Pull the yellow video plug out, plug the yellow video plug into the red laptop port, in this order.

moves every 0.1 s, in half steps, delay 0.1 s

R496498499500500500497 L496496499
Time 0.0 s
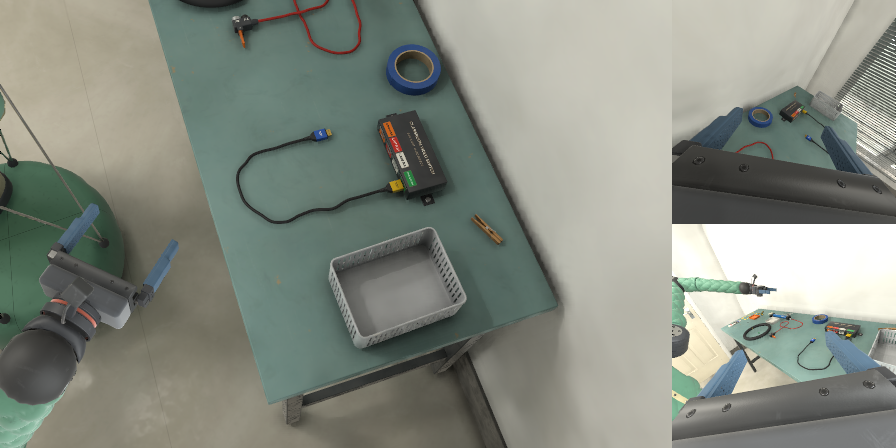C566 R449716344539516591592504460110e364814281 L505726510570527434434487426110e357673598

R505502505499502502500
R519508514497506503490
R539518525492510506500
R554526536489514509492
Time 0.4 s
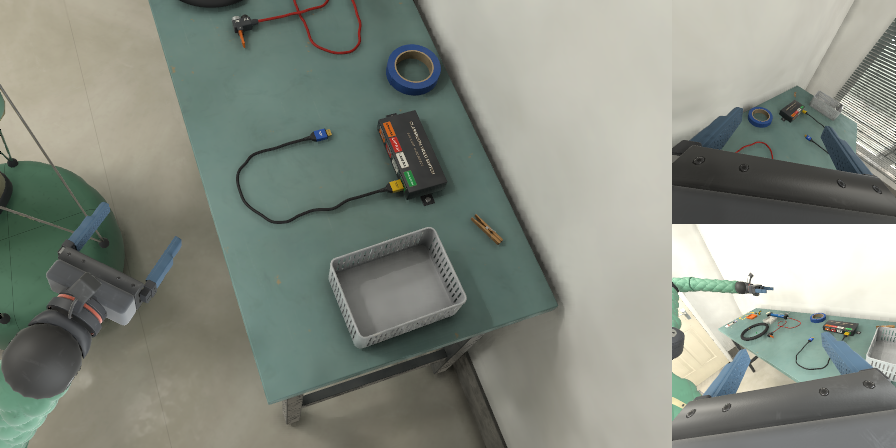C566 R454718347542519589590505456100e365813281 L505726510570528434434487426110e357673598

R564532545486518513500
R573538550486520515492e540478513
R579540551486520515500
R581542552486522515491
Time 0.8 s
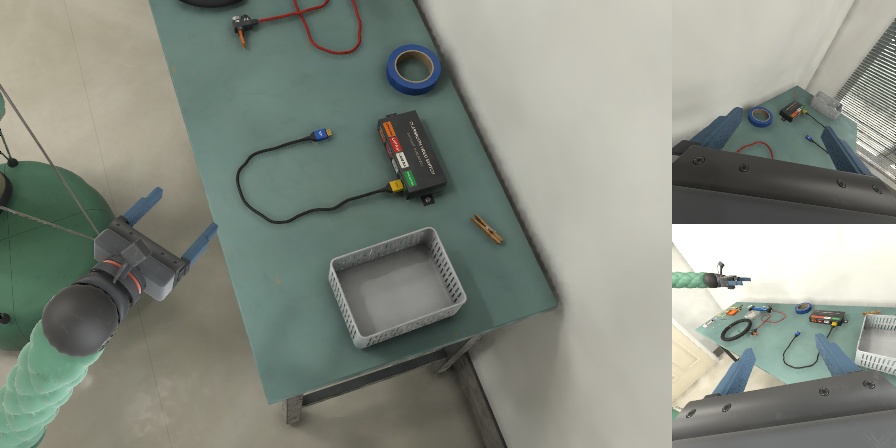C566 R469726357550532580583509445084e372808283 L505726510570528434434487426110e357672598

R579542551484522514500
R577542551484522514492e553474525
R578542549484522514500e555476532
R578542547486522515492
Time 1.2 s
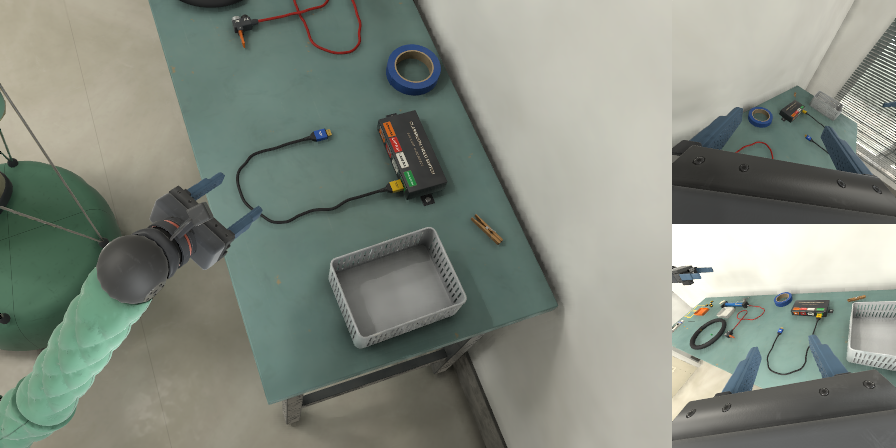C566 R486736368557546568572511432067e382803287 L505726510570528434434487426110e357673598

R578544549484522514500
R576548548484522514492
R576548546484522514500
R576550546486522515493e558474554
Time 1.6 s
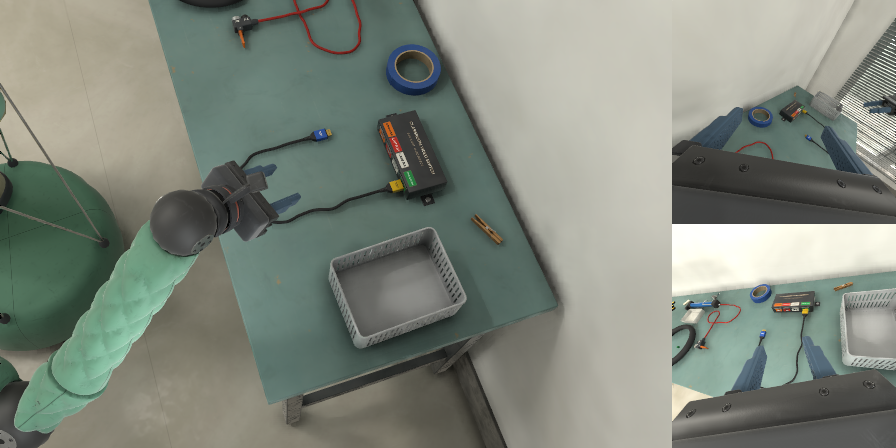C566 R503746378560559553560510421051e393796294 L505726510570528434434487426110e357672598

R575550544484522514500e557474557
R574552541484522514500
R572552539484522514500
R572558539486522515500
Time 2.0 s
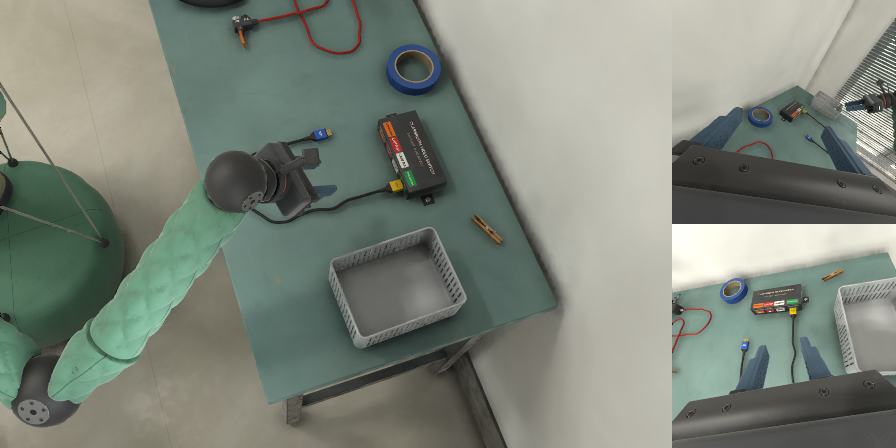C566 R519758387560571537547506412044e404791305 L505726510570528434434487426110e357672598

R569560536486522515500
R568564533484522514500
R562560530487516511500
R555556526e528496558
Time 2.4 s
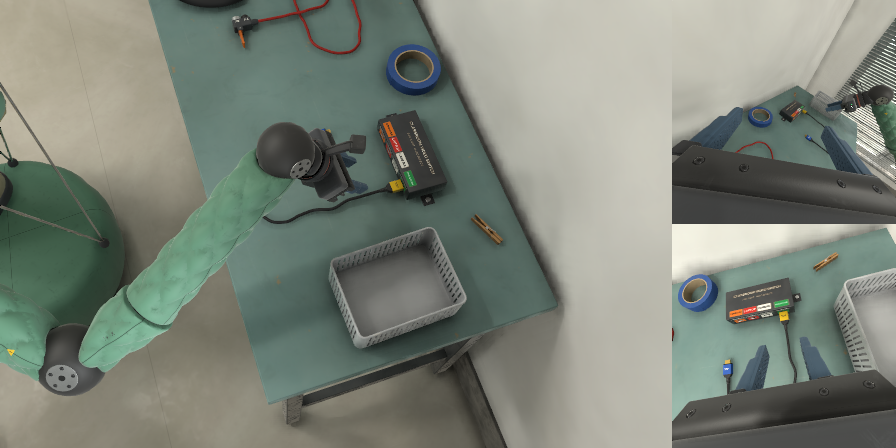C566 R534771395556580521534501406044e413785316 L505726510570528434434487426110e357672598

R543548518498504501500
R530536512
R519522507
R512514503
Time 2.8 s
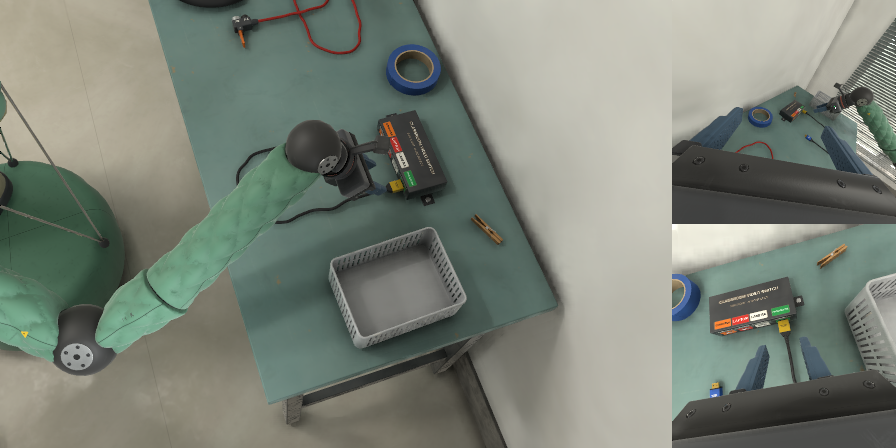C566 R541780398556581519532500405044e415786322 L505726510570528434434487426110e356672598

R505508504
hold
hold
hold
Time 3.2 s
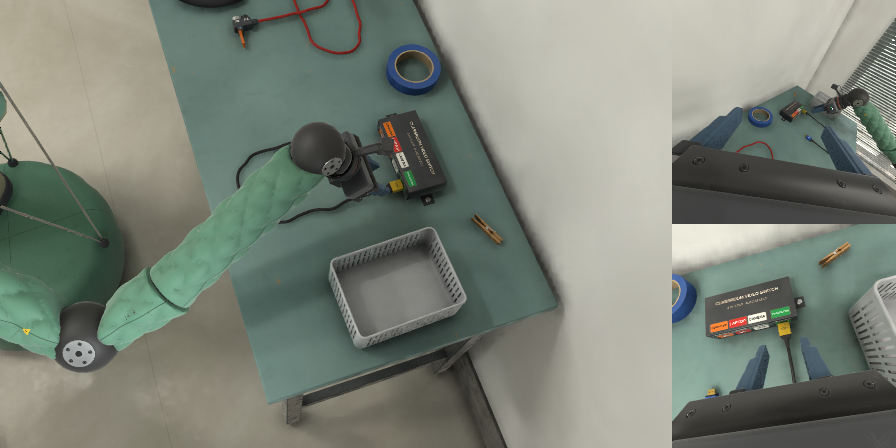C566 R542781398556581519532500405044e415786323 L505726510570528434434487426110e356672598

hold
hold
hold
R495494496
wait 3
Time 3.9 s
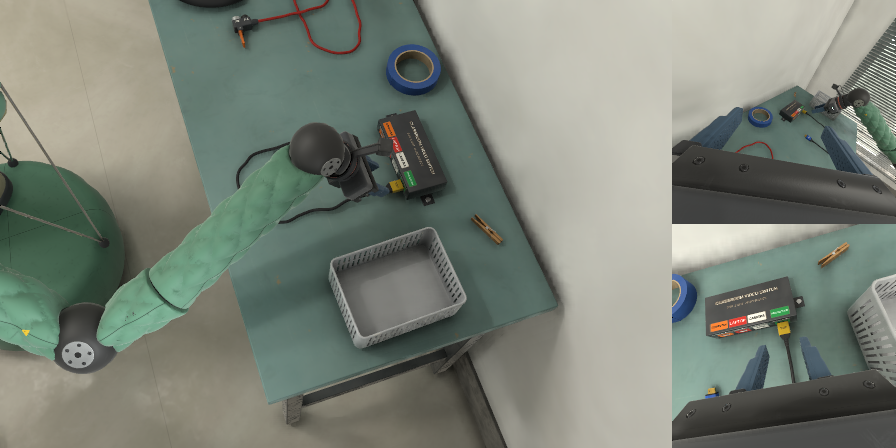C566 R542781398556581519532500405044e415786322 L505726510570528434434487426110e357672598

R508508502
R515518504
R521528506
R523528506501500498500
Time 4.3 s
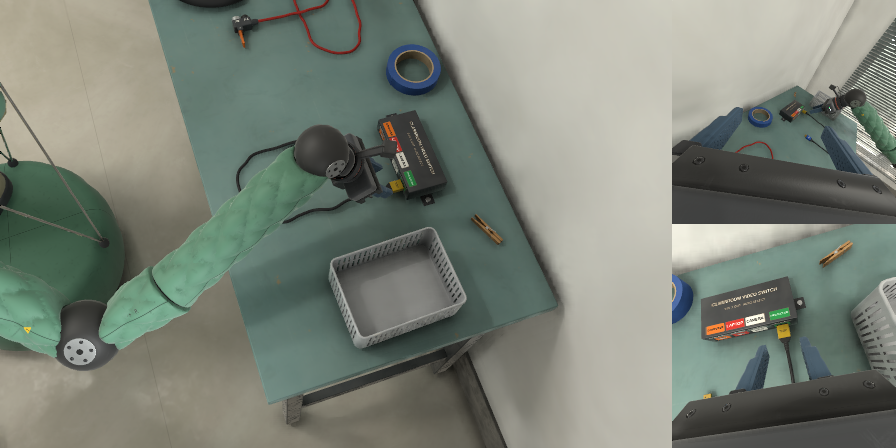C566 R545785399556581519532500405044e416787324 L505726510570528434434487426110e357672598

R523532506
R521530506
R517526505
R513518506
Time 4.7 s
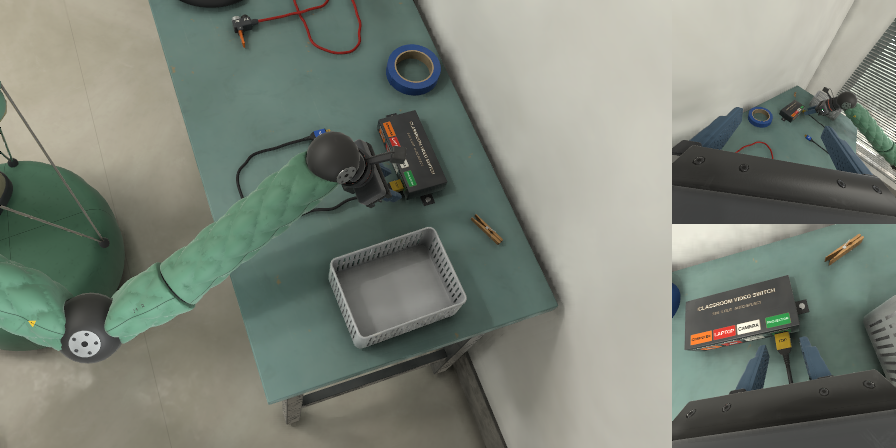C566 R550792400556580519532500405044e416787328 L505726510570528434434487426110e356672598

R509510505
R504504501
R501500498
hold
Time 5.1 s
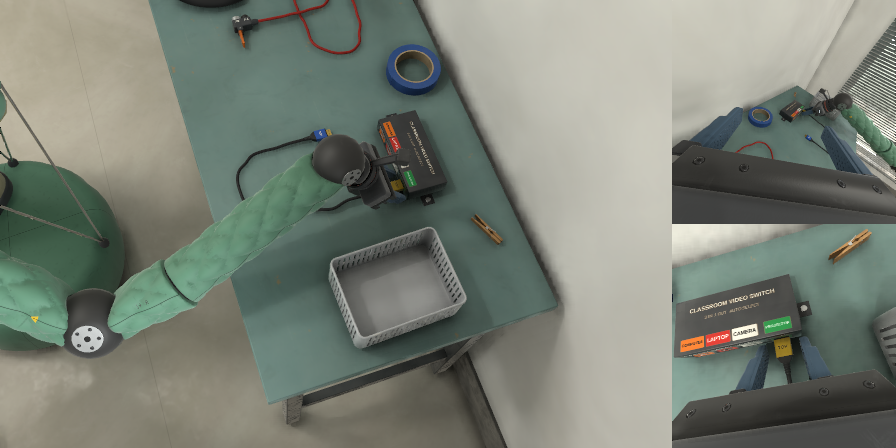C566 R552794401557580519532500405044e417788329 L505726510570528434434487426110e356672598

R498496499500500500460
R496496499500500500460
R496496499500500500462
hold
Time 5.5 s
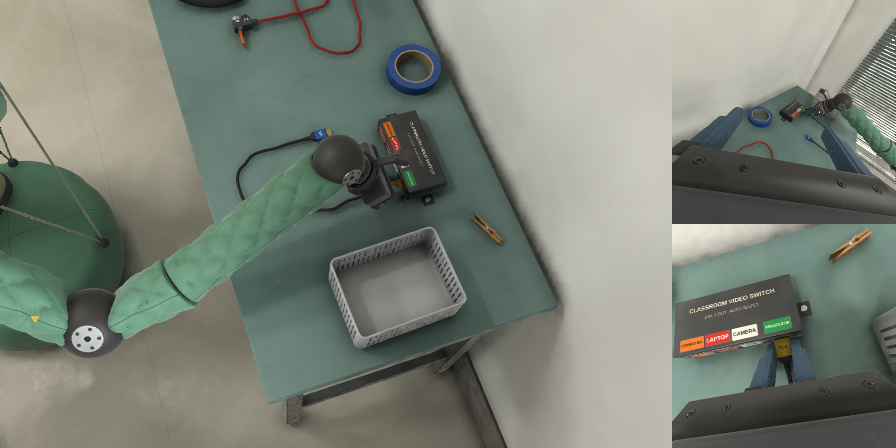C566 R552794401557580519532500405020e417787329 L505726510570528434434487426110e356672598

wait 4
R494496498
R488496497
R485496496
R479496494
R477496494e495510503
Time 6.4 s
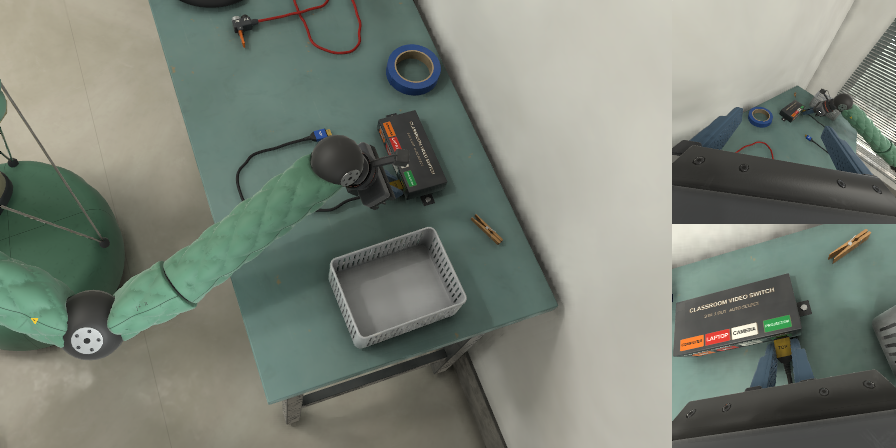C566 R551794401557580519532500405020e416789328 L505726510570528434434487426110e356672598

R479496494
R485496502
R487498511 L500498500
R480498526
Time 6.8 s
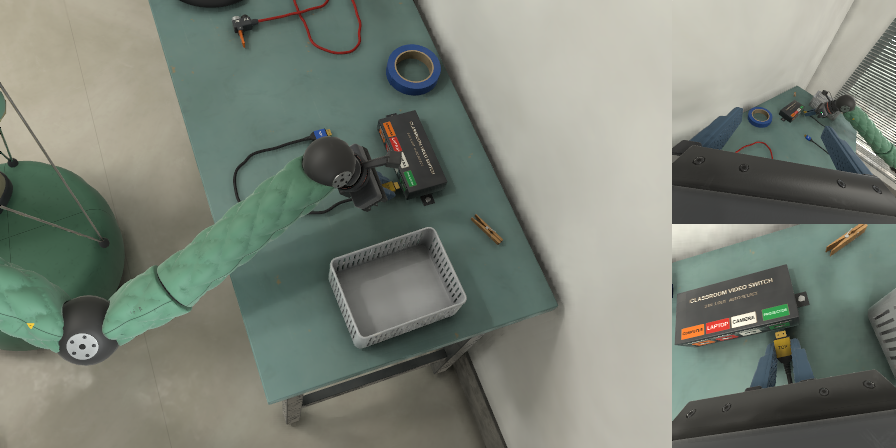C566 R547794400556580519532500405020e415790327 L505726510570528434434487426110e357672598

R477496537
R478494542 L496496499
R480494542
R484496541
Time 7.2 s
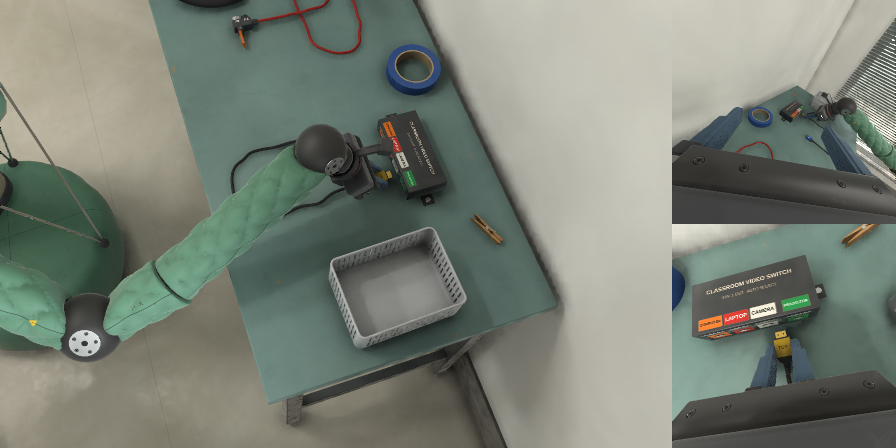C566 R543794408556580519532500405020e415792330 L505726510570528434434487426110e357672598

R487496540
R490496537
R494496529
R498496520
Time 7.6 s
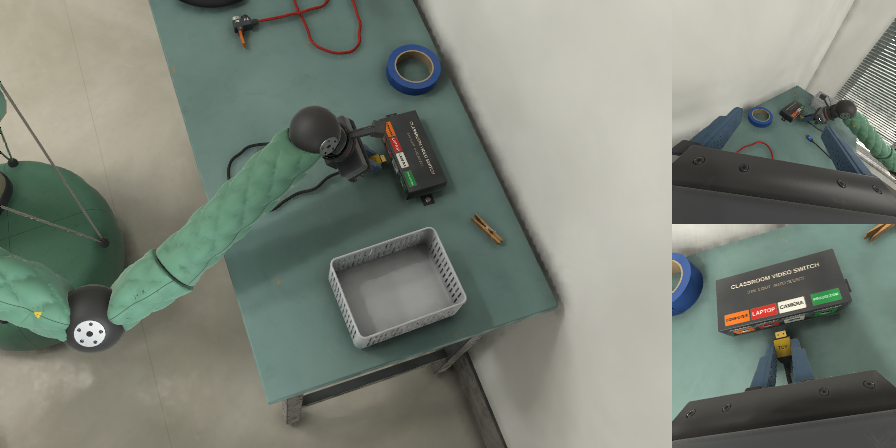C566 R542794416556580519532500405020e416792334 L505726510570528434434487426110e357672598

R501496511
R503496503
hold
hold
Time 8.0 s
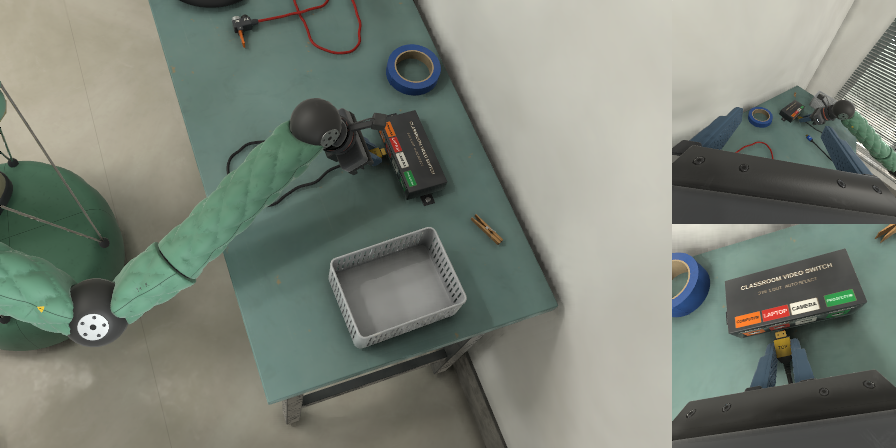C566 R542794418556580519532500405020e417791335 L505726510570528434434487426110e357672598

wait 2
R500496500
R502496501
R504496501
R504496501
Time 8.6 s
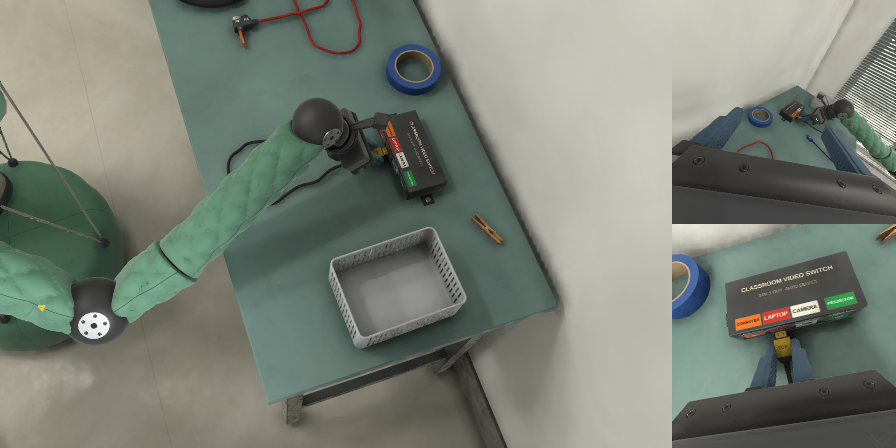C566 R543794419556580519532500405020e417791336 L505726510570528434434487426110e357672598

R505496504
R507496504
R509496505
R511496505e510484509
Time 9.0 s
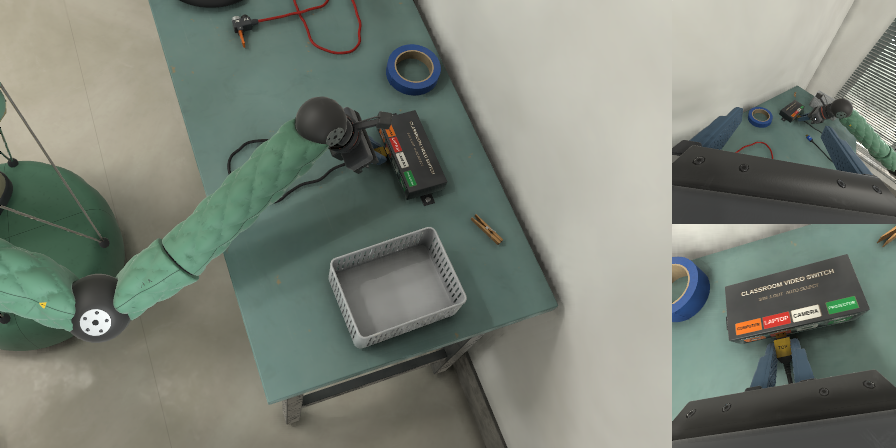C566 R545794419556581519532500405020e418790337 L505726510570528434434487426110e357672598

R513496506e512476503
R513496504e512476503
R510496503e509484507
Re504494507
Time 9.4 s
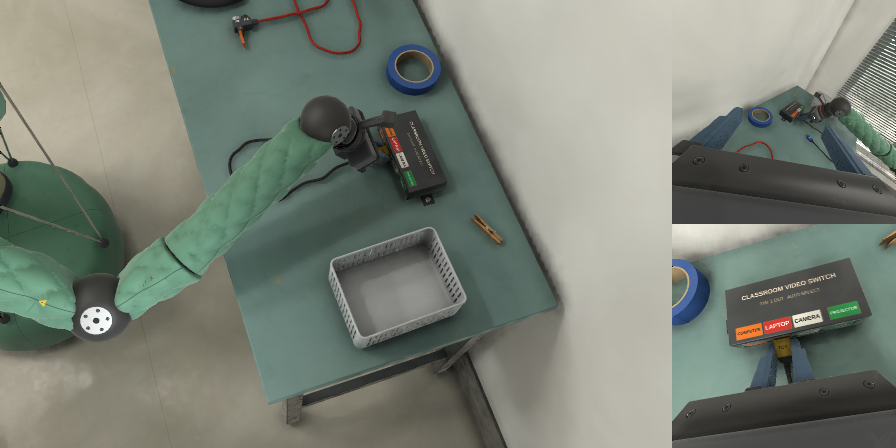C566 R546794420555581519532500405020e419786335 L505726510570528434434487426110e357672598

R502496501
R498496499
R496496499
R494496498
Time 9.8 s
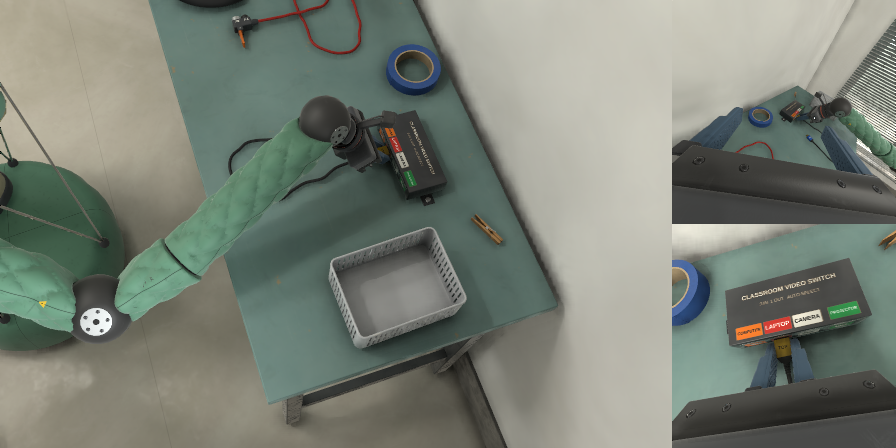C566 R546794420556581519532500405020e419786335 L505726510570528434434487426110e357672598

hold
hold
R496496499
R498496499
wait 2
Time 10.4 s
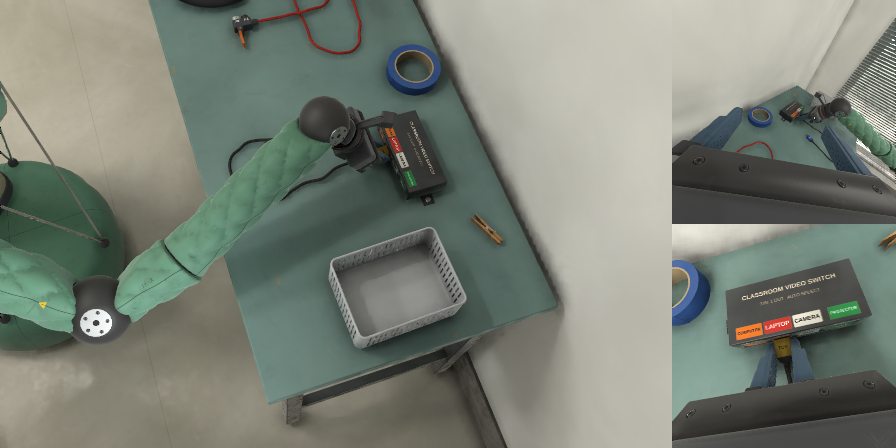C566 R546794420556580519532500405020e419786335 L505726510570528434434487426110e357672598

R498496499500500500524
hold
hold
hold
R496494499
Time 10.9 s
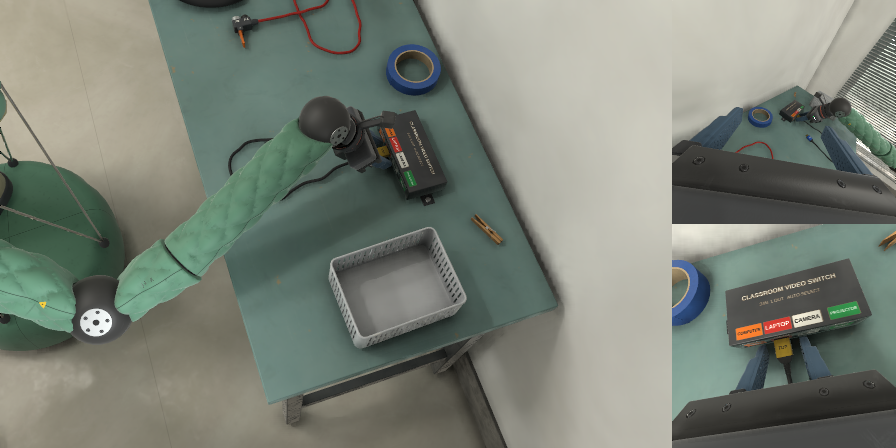C566 R546794420556580519532500405044e419786335 L505726510570528434434487426110e357672598

R490486497
R483476493
R474458491
R466442488
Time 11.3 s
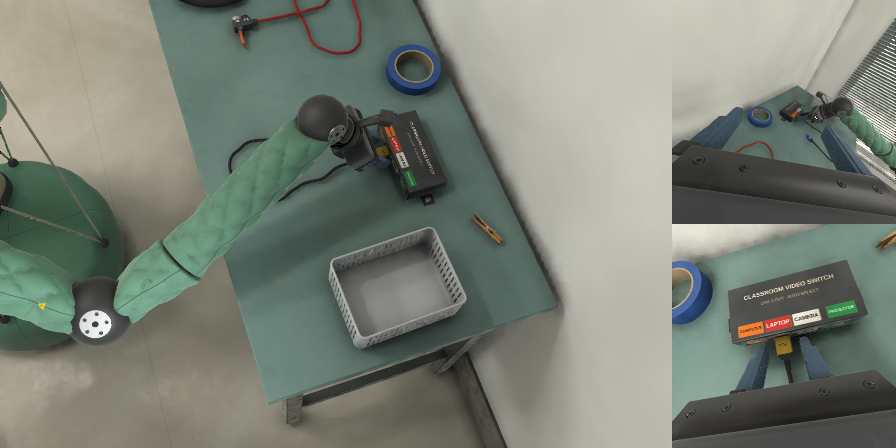C566 R544791419556580519532500405044e419785332 L505726510570528434434487426110e357672598

R460428487
R456422486
R457418484
R461420485
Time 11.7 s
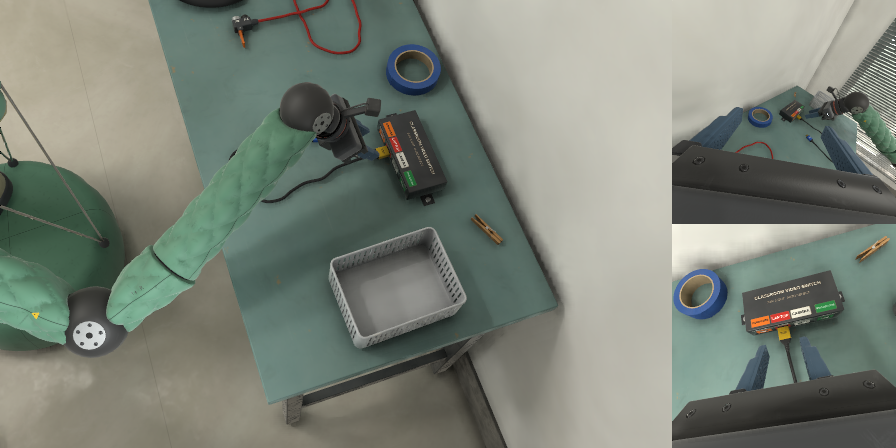C566 R536777416557580519532500405044e419781326 L505726510570528434434487426110e357672598

R470432489e507480498
R479450494
R488474497
R494488498
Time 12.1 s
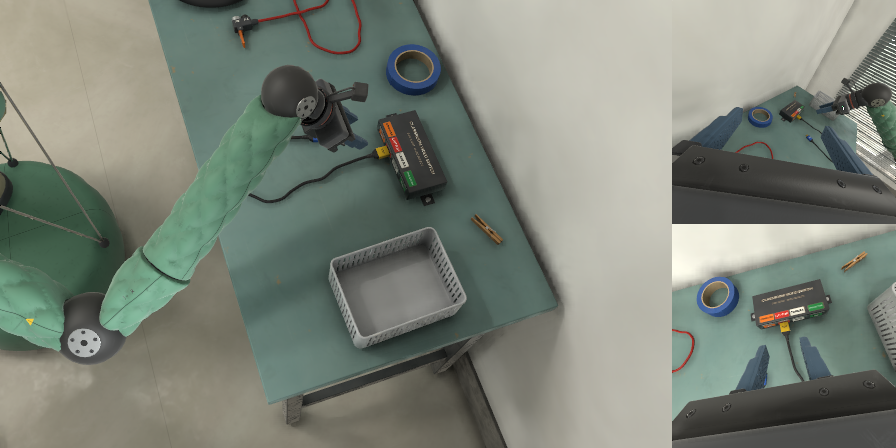C566 R530765414556580519532500405044e420777324 L505726510570528434434487426110e357672598

hold
hold
hold
hold
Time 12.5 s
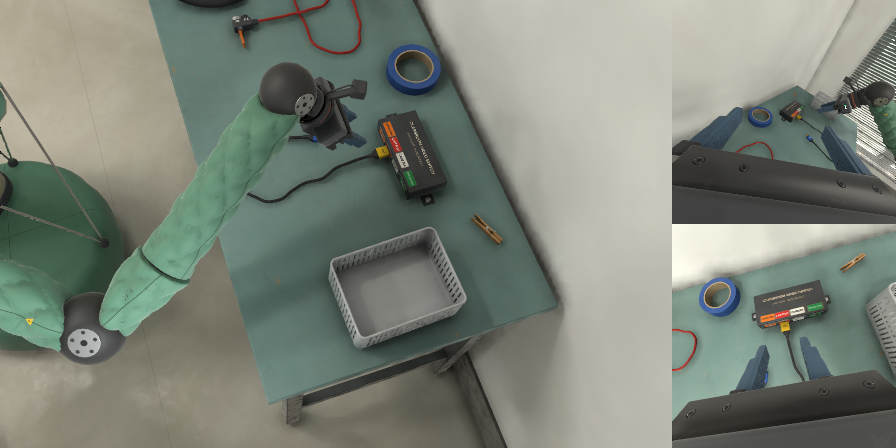C566 R530765414556580519532500405044e420777324 L505726510570528434434487426110e357672598

hold
hold
hold
hold
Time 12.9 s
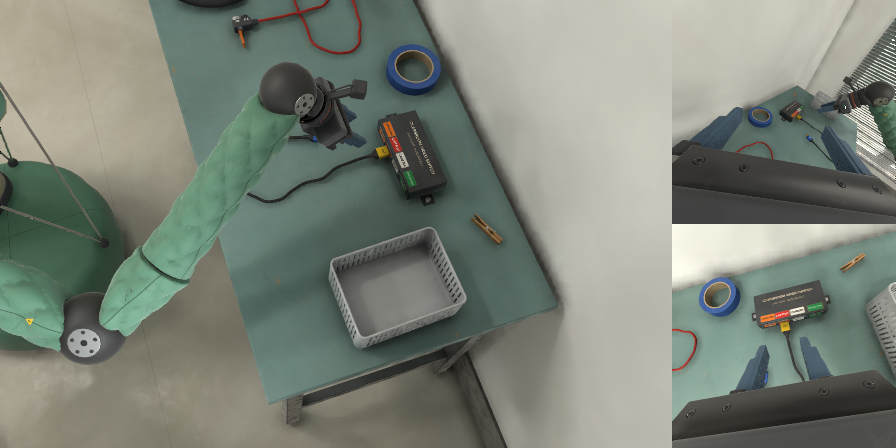C566 R530765414556580519532500405044e420777324 L505726510570528434434487426110e357672598

done
